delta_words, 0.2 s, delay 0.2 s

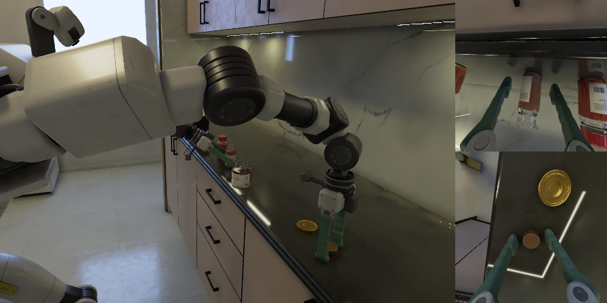R 263 461 670, 0 100 0, 67 0 74, 63. L 26 444 1251, 82 57 8, -10 0 100, 88. Camera 477, 1 31 95, 100 -3 0

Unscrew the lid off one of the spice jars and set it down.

R left 2 up 19 away 2 L left 16 up 10 near 1 tipaway 0
